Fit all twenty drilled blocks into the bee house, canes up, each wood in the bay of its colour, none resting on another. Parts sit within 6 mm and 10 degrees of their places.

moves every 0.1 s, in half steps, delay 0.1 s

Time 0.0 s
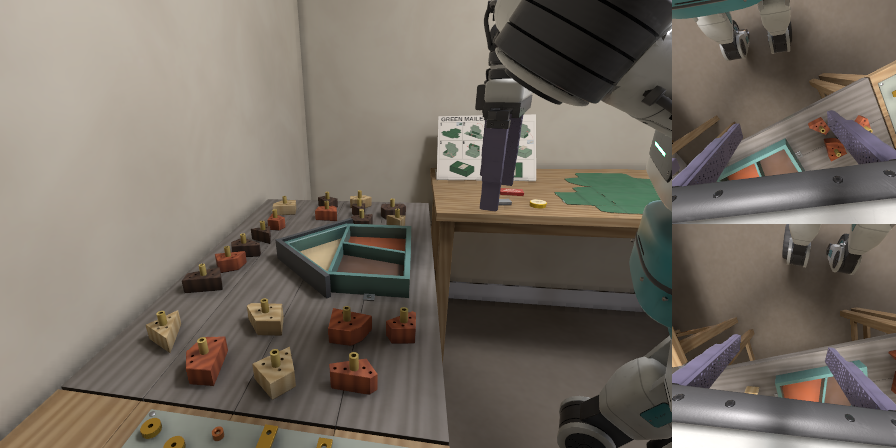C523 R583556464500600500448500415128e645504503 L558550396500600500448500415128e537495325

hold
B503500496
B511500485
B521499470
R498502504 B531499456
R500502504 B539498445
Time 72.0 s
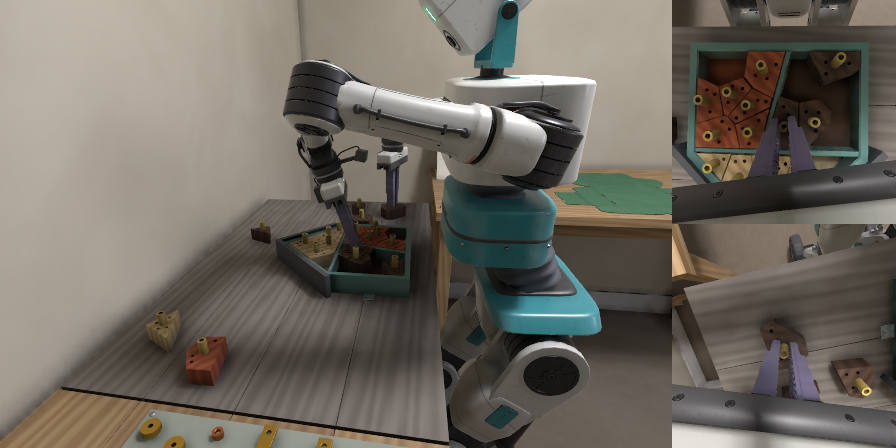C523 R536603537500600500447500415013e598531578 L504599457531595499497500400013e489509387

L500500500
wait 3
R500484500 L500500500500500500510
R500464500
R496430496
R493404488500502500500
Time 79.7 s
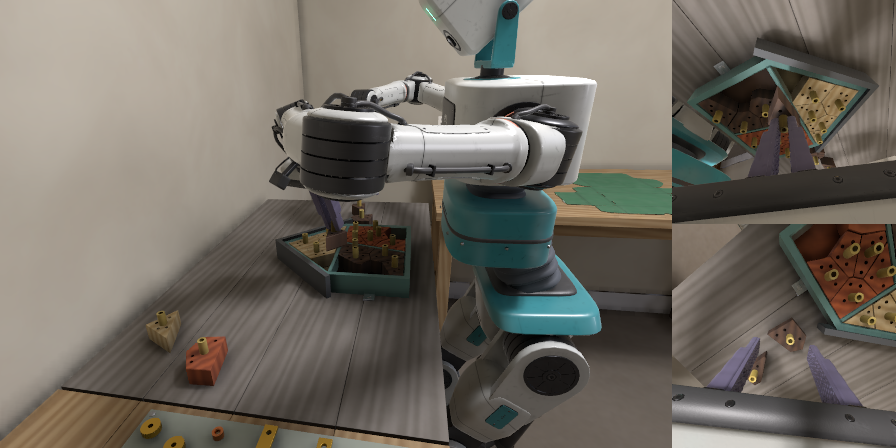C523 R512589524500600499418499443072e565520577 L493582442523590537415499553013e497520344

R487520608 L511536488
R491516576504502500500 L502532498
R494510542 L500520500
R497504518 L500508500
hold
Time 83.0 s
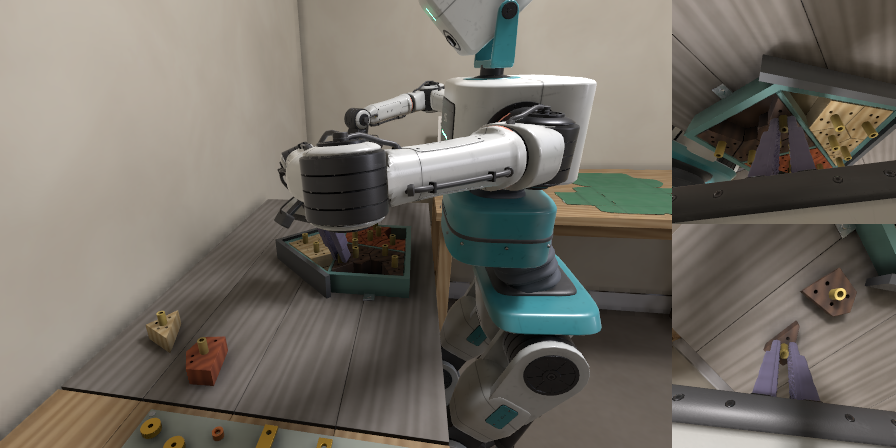C523 R509600541500600500417500444013e574524579 L495599441525590536417500556013e496527345

R497404476500510500500
R495418442500526500500
R492448408500540498500e433462483 L500498500
R489476385500548498500e411454470 L500484500
R488492375498552500500e404458460 L498468498
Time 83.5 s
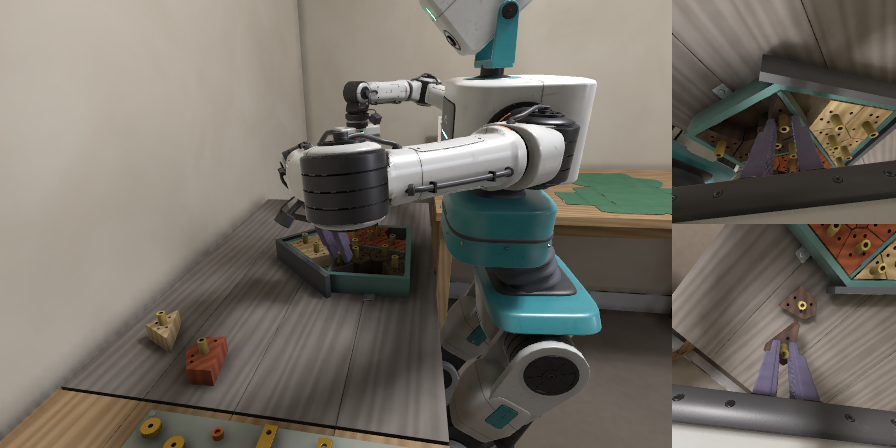C523 R508582526500600501407500464013e560515575 L495598441525590536417500556024e496527345

R488500371498554500500e398466449 L490452494498502502500
R488502371498556502500e397468435 L479444487496502504540
R486502371498556502500e403464426 L445462468490506508540
R486500371496554502500e410466414 L412488446483508511540
R486500371496554500500e416470404 L391500435481510513536
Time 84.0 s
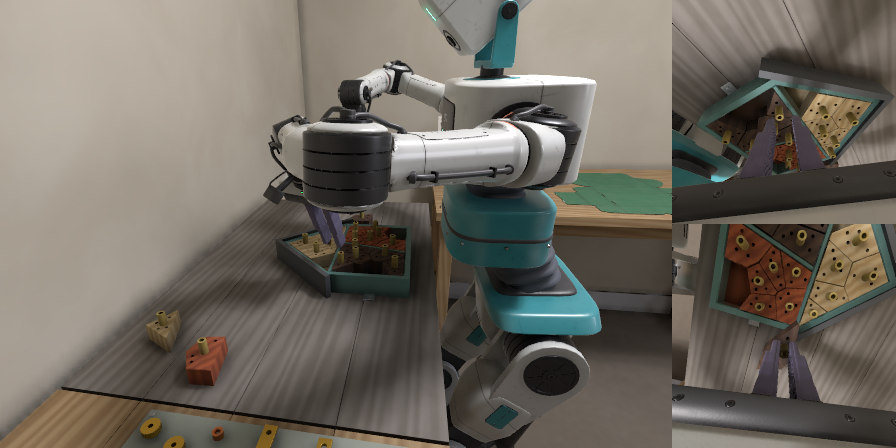C523 R504581491500600501401500514013e532505556 L486587436522593530419500558046e497521345

R486500369498556500500 L381502429479512515500
R486500369498556502500 L379502427479512517500
R486500371498554502500 L377504424479512519500e489488526
R486500371496554502500 L377502426479512519500e487488531
R486502373498554502500 L375502428479512521500e486488535
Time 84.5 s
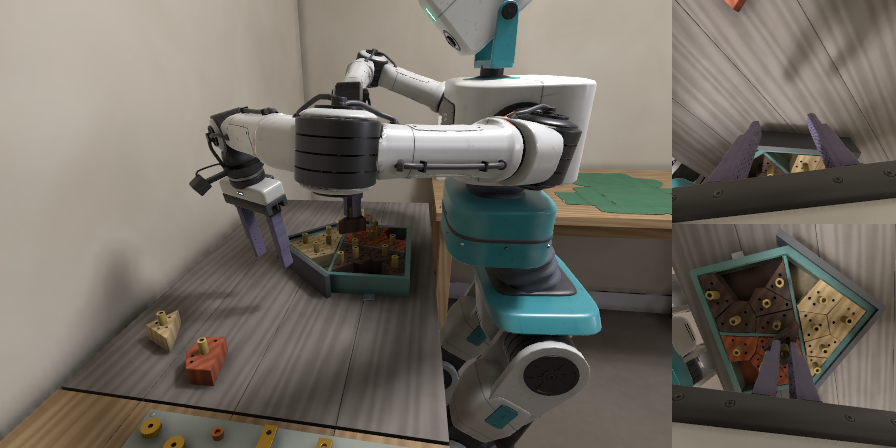C523 R501581456501600501421500561013e515500524 L453588417510599511426500567072e493518352

R487506387498548502500 L375504428479512521500
R490514409498538502500 L375506426479512521500
R492526448496524500500 L381514431481512521500
R495536480 L391520437483510521500
R496532496 L422518456487508515500
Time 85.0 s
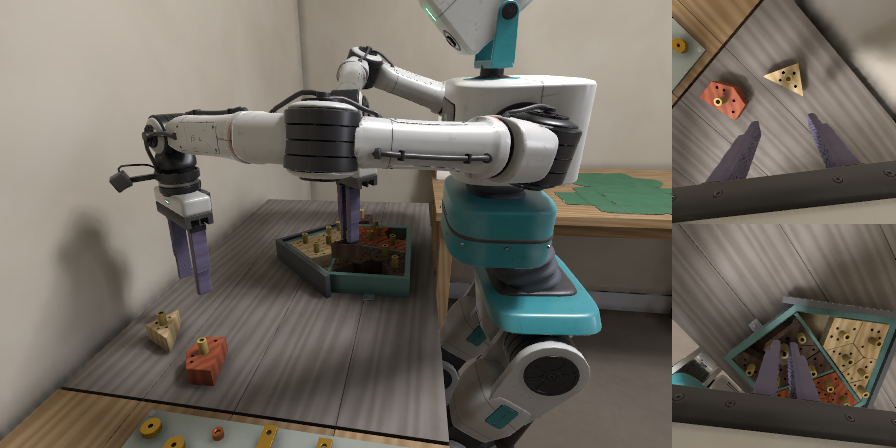C523 R499586433500600500446500584013e510502505 L421590397493600494433500575072e489520364

R498520500500500502500 L455510476491504512500
R500508500 L478506489
hold
hold
hold
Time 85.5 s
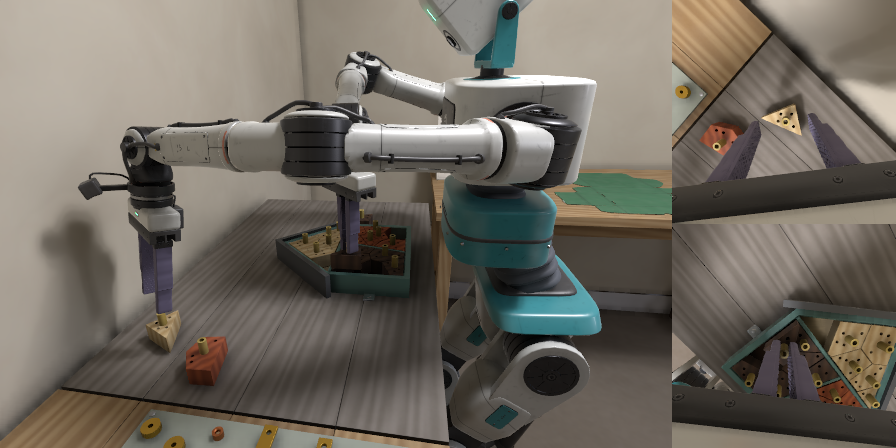C523 R498590433500600500446500584013e510503505 L412592392487598489435500576072e488521367

R500502500 L498510502
R498504500 L498522502
R498510500 L498536502
R500512500 L498542502500500500460e498516506
R502518500 L498536500500500500460e498512506
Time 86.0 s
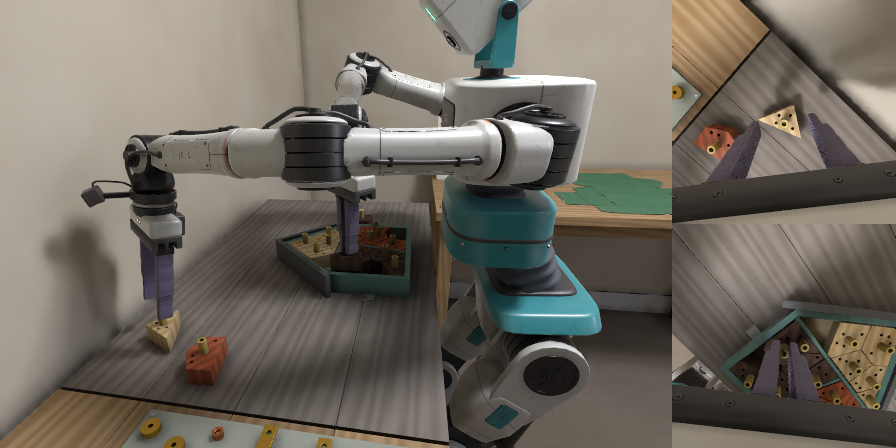C523 R498591433500600500446500584013e510504504 L412597393487598489435500576072e488525368

R500524500 L500526500500500500460e500508502
R498530500
R498530500 L500504500500500500460
R498524502 L500500500500500500469
R498518500
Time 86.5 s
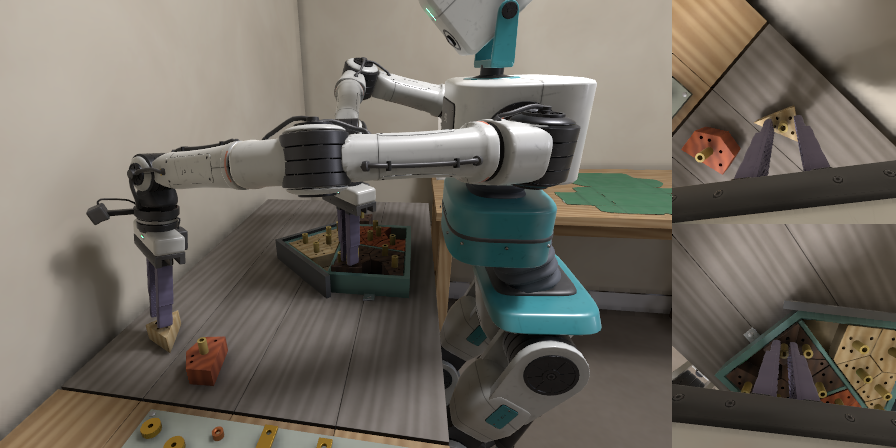C523 R498598433500600500446500584013e509507503 L412602393487598489435500576017e488526368

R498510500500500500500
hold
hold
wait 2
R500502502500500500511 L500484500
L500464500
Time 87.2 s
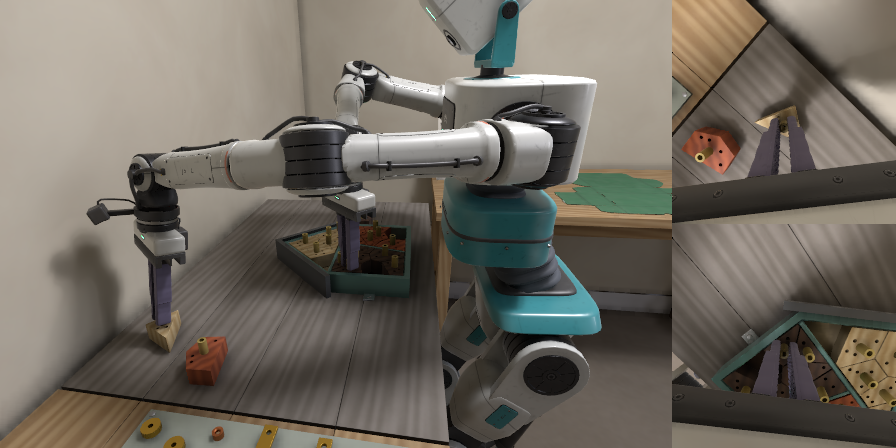C523 R498600433500600500446500584013e508508503 L412602393487598489435500576013e488525368

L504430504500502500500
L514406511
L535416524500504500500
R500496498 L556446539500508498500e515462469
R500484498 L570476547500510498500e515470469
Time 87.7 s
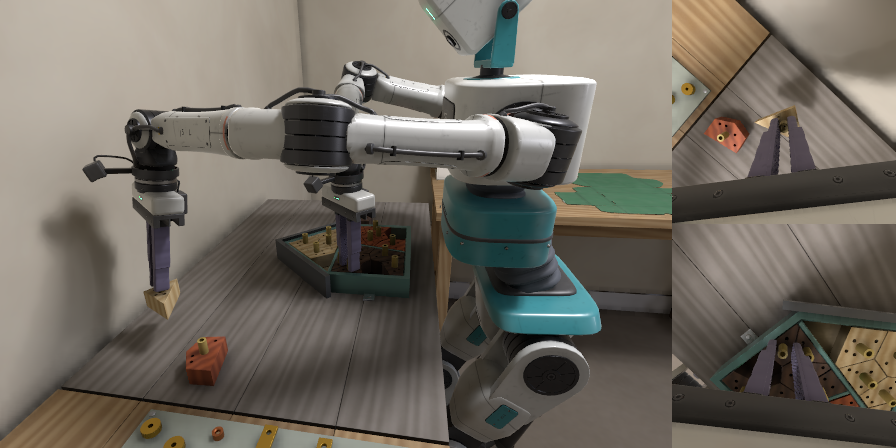C523 R498600433500600500446500584024e508508503 L417583397486598489438499578013e490515362

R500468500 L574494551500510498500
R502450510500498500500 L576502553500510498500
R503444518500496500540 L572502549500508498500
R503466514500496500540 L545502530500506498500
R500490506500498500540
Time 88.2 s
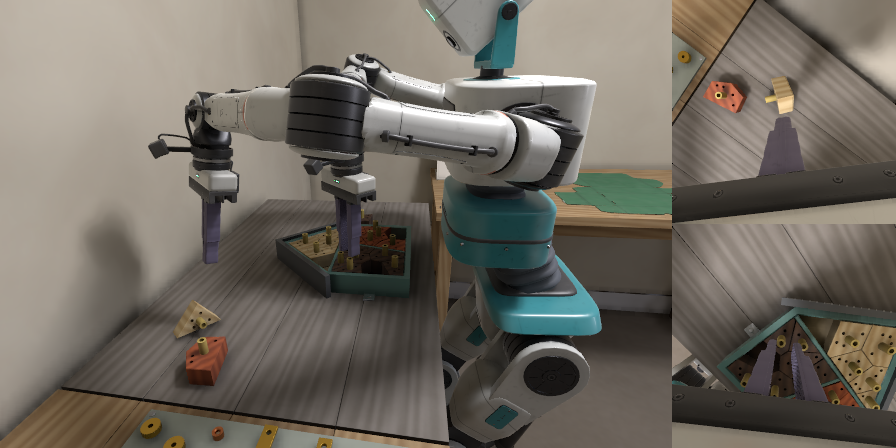C523 R499589435500600500444500583024e510503507 L436581410485598490445500583000e493512357

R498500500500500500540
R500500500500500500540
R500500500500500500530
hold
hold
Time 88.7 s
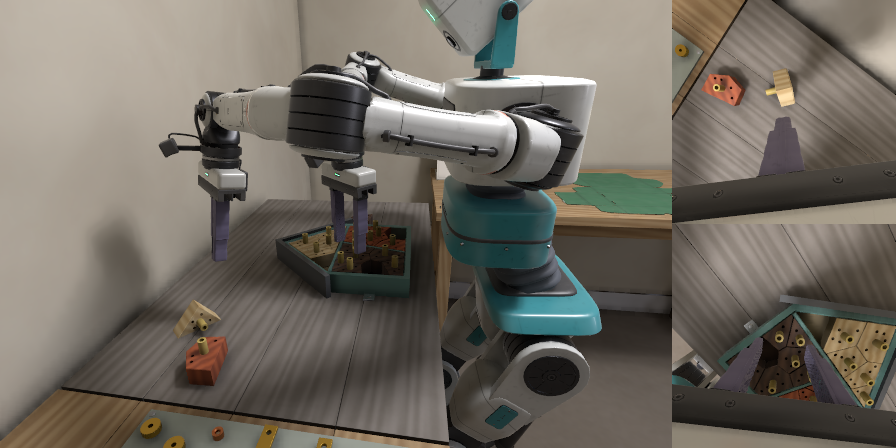C523 R499589436500600500444500583064e510503508 L436581410485598490445500584000e492512357

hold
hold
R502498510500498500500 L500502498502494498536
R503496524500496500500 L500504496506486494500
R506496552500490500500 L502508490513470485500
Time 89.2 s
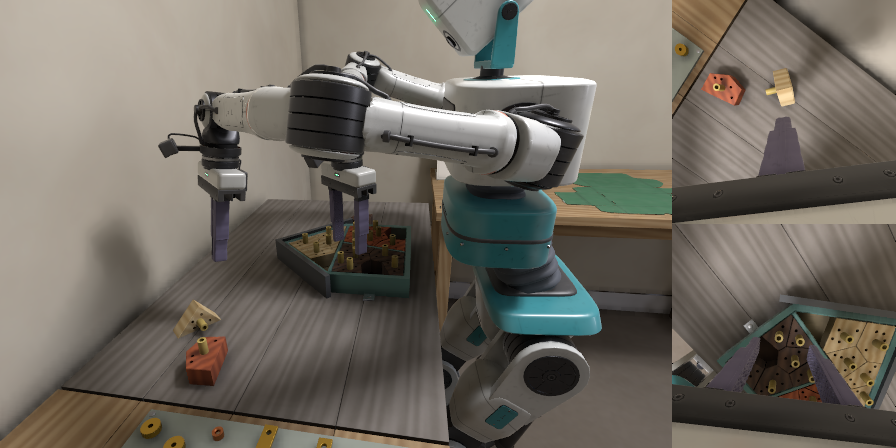C523 R499588437500600500443500582072e511502510 L436581410487599491442500582000e492512357

R510498579500486500500 L503512486521454477500
R514500593500482500500 L501516486527444475500
R516500597502482500500 L499514486531442477500
R516500599502482500500 L497514488533442481500e512526462
R516500601502480498500 L495514488537442484500e520522451
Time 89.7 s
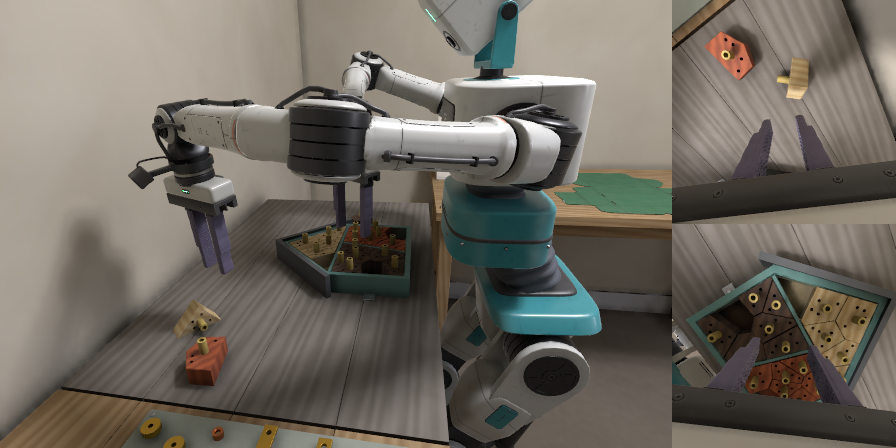C523 R502588460499600500432500573072e518502534 L436585406507599513412500547036e493520352

R514500601502480498500 L490512490538440490500e529528437
R514500599502482500500 L489510487538440494500e541534426
R516500599502482500500 L487510487540442498500e547534424
R516502601500482498500 L485510485540442502500e560534421
R514502601500482498500 L483508485540442506500e568526423
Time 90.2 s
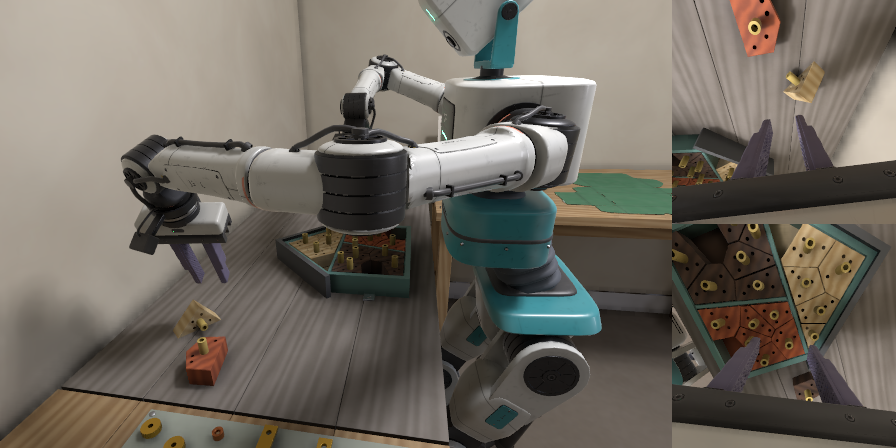C523 R506588487499600499419500559072e535506559 L433588403495587550400500492036e505528332

R514506599502482500500 L481508483538442510500
R514514595502482500500 L479508481535444514500
R514520587502482498500 L481506481531448517500
R509516562502488498500e549516526 L487502485521462513500
R504508534502494500500 L492500492512480509500
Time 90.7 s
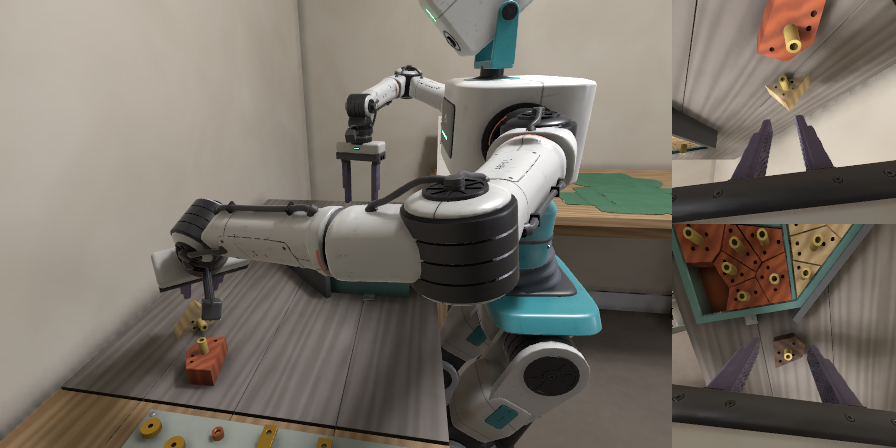C523 R510591512500600499411501545072e555514573 L429590398457565563418500443036e522533318

R499504514 L494500496506492504500
hold
hold
hold
L498504502
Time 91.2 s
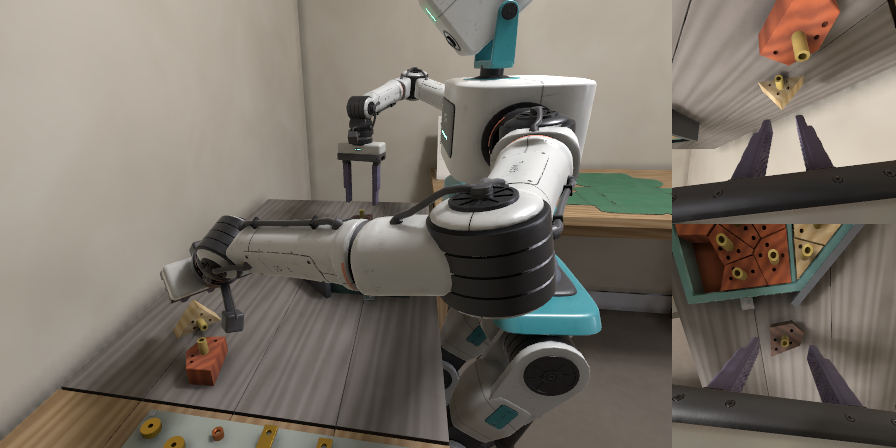C523 R510592515500600500410500544072e557514574 L428590397451561562421500438036e523533317

L498510500
L498524500
L498534500500500502500
L498546500
L500552500
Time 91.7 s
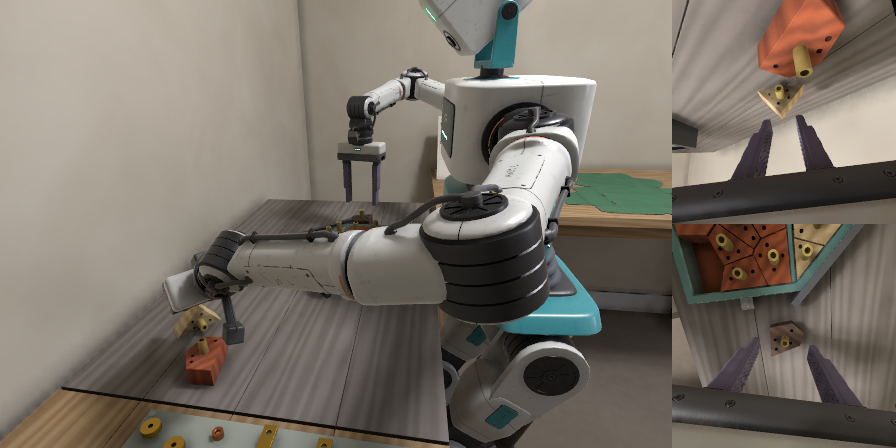C523 R510592515500600500410500544072e556514574 L427597397451561562421500439036e522536318

L500554500
L500548500500500500464
L500538500
L500524500
L498512498
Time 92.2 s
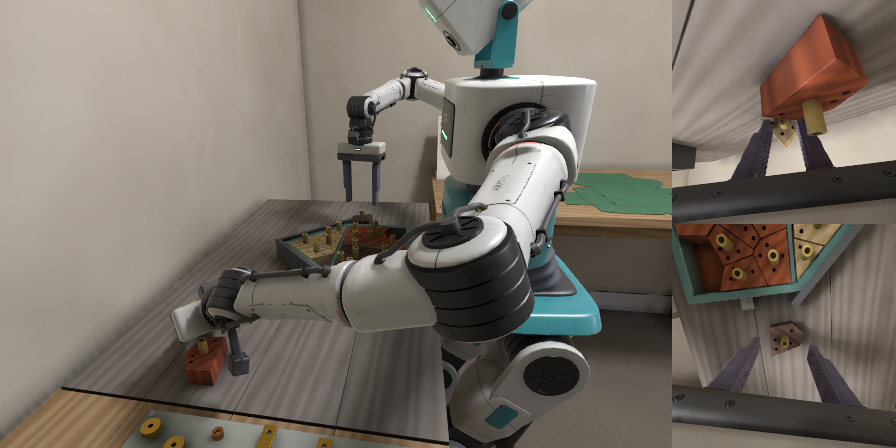C523 R510592515500600500410500544072e556514574 L427609398451561563421500439036e521541320

hold
L500500500
hold
hold
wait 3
L500486500
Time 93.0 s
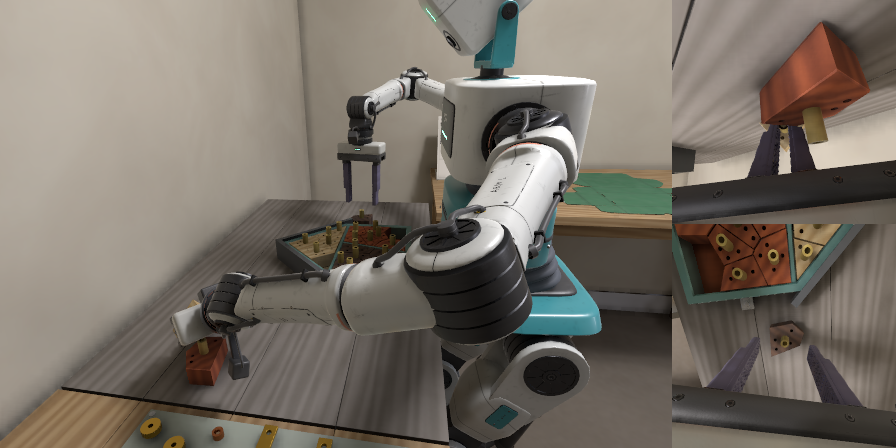C523 R510592515500600500410500544072e556514574 L427609397451561562421500439013e521541320

L502466502
L506430506496498496500e502456492
L513400513492496492500
L527404523483492485500
L539424532475486477500
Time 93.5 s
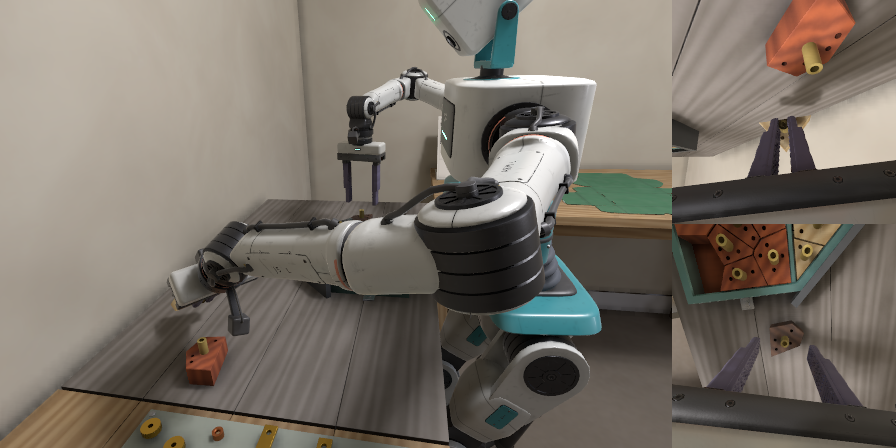C523 R510592515500600500410500544072e556514573 L431590400453568556423500436013e521530318

L542434536473482475500
L556448545468478465500
L573468559460472452500e412426590
L587486568454468444500
L593498570455468440500
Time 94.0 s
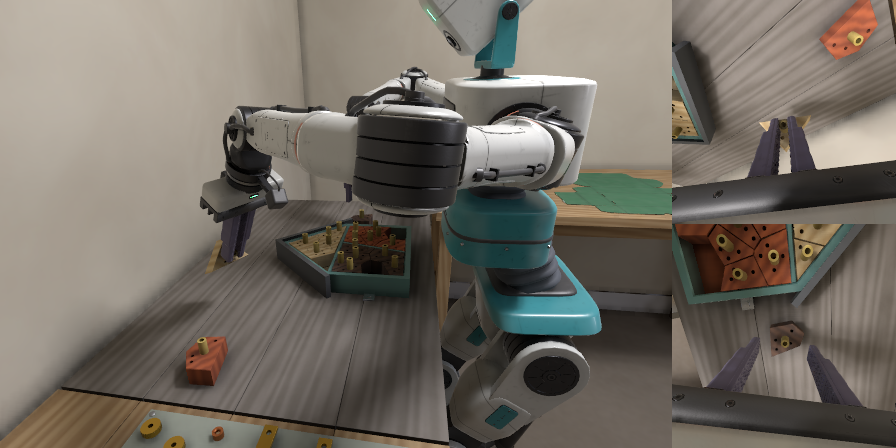C523 R510592515500600500410500544072e556514573 L448578413475595519440500420013e504513336

L597504570461468438500
L599502574467468436500
L599498576471468433500
L599496578473468431500e468524641
L589500572479472439500
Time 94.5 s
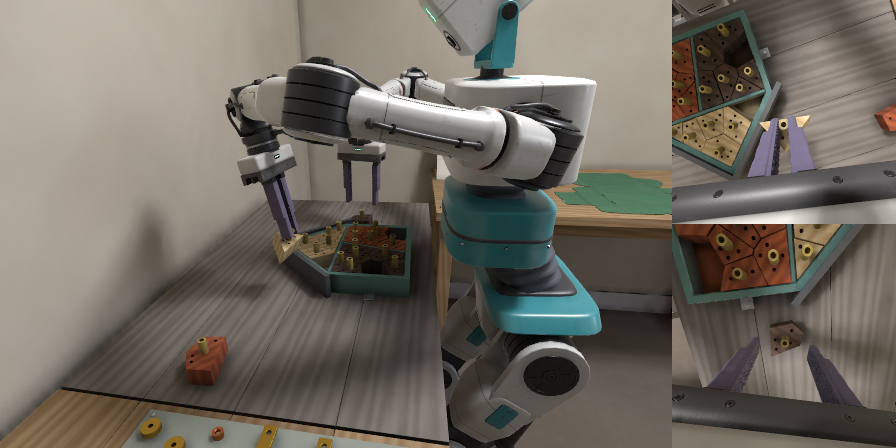C523 R510592515500600500410500544072e556514573 L474578433535593488468500405013e488511377

L573508561486476449500
L548526542494484466500
L521546519499492484500
L506546504
L500532500500500500500
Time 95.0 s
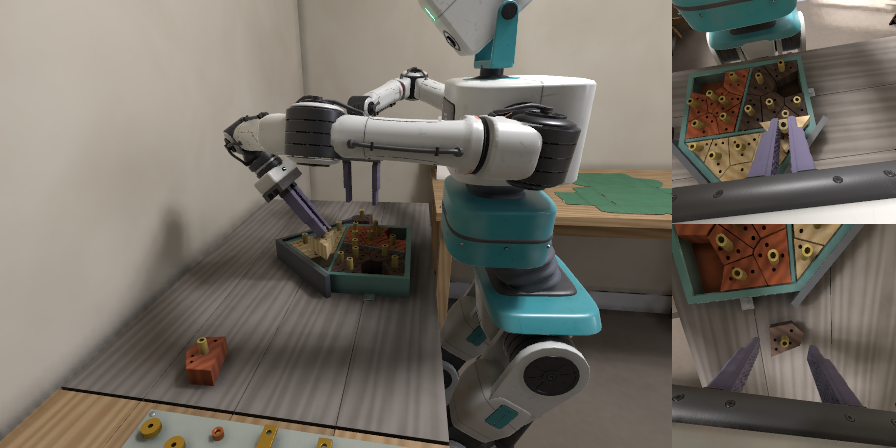C523 R510592515500600500410500544072e556514573 L485586443560579488480500402013e487523389

L500516500
L498506500
hold
hold
R500512500 L500502502
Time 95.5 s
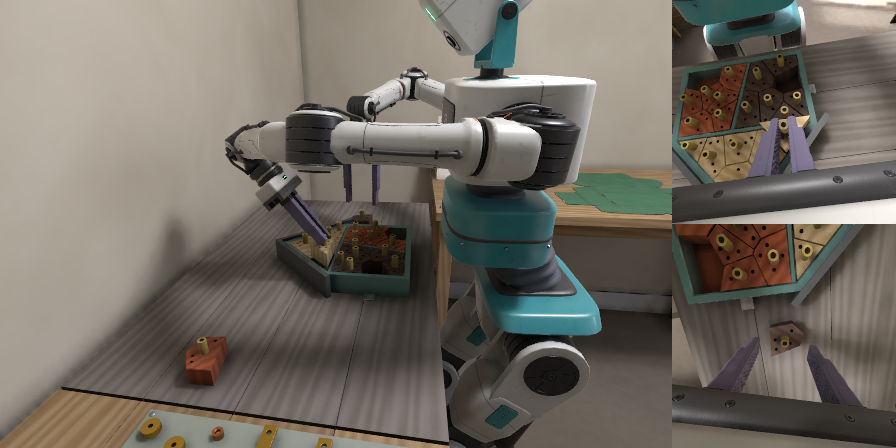C523 R510592515500600500410500544072e556514574 L485588443560579487480500402013e487524390

R498524500 L500504502
R498534500 L498508502
R498540500500498500460 L498512500
R500536500500498500460 L500518500
R500526500500500500460 L500524500
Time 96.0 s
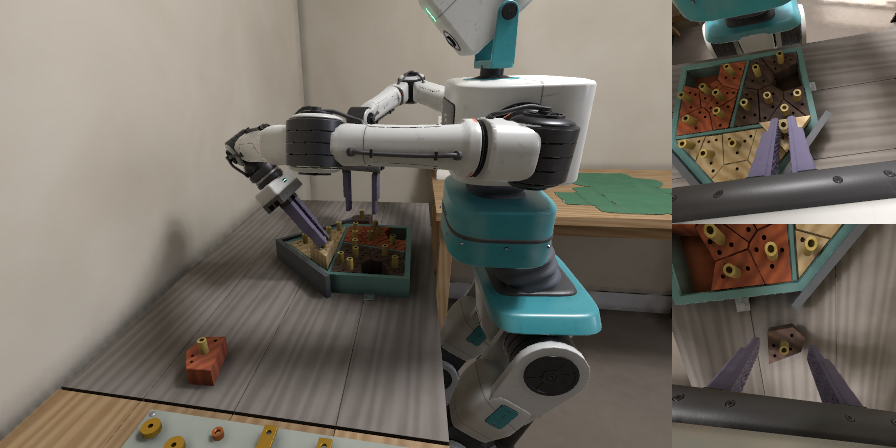C523 R510601515500600500410500543071e554517573 L485591443560579487480500402013e486525390

R500514500 L500528500e502508500
R500504500500500500460 L500528500e500508506
R500500500500500500468 L500524502
L500518500
L500510500
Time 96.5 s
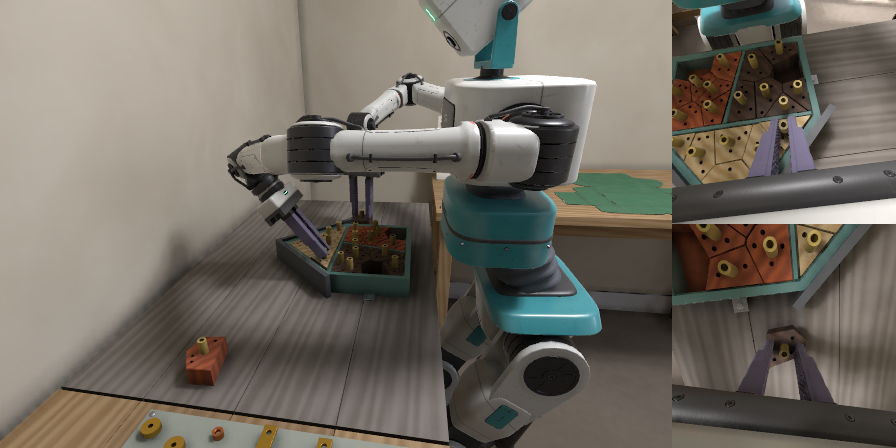C523 R510603515500600500410500543031e554518573 L485598443560579487480500402013e487528391

hold
L500500500
hold
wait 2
R500484500 L500500500500498500510
R500464500
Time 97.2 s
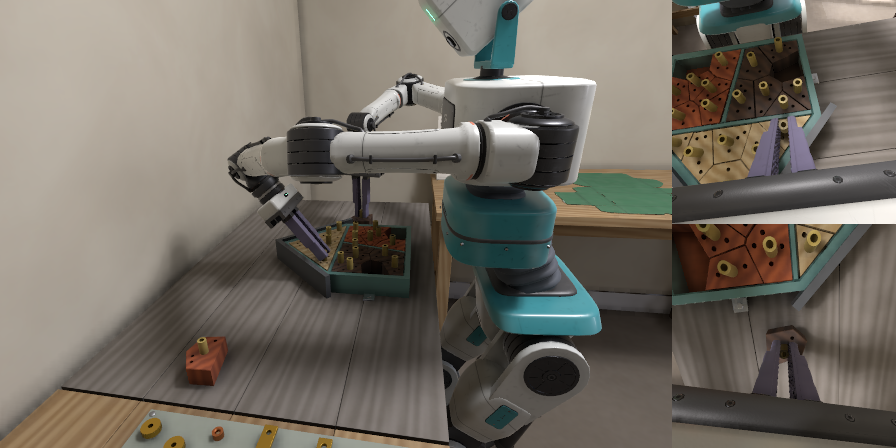C523 R510602515501600500410501543013e554518573 L485598443560579487480500402013e486528391

R500430494500504500500e506470496
R499404482500510500500e498458490
R500416454500524500500e475454477
R503448428500536500500e450454462 L500498500
R502476412500544500500 L500484500
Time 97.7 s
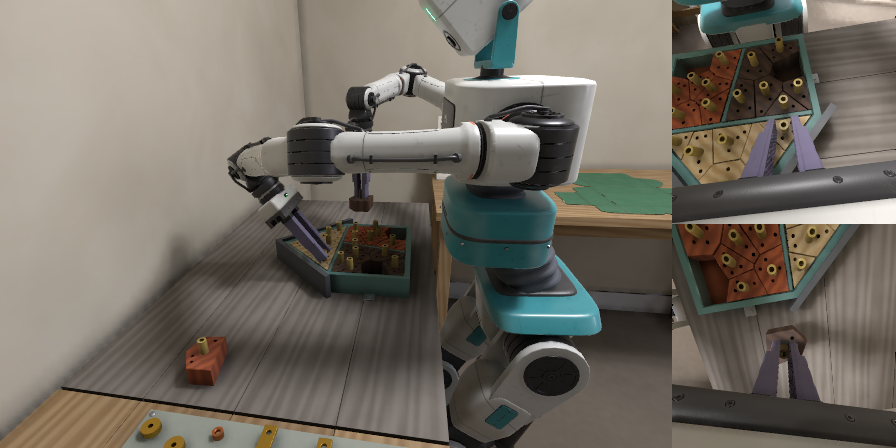C523 R510583508500600500416500555013e550507569 L485598443560579488481500402023e486529391

R502492406500548500500 L500468498
R502500404498550500500 L494452492502502502500
R502502402498552500500e433466427 L487444479502504504540
R502500402498552500500e438464419 L468462451503508512540
R502500404498550500500e446468415 L449488422505512520540
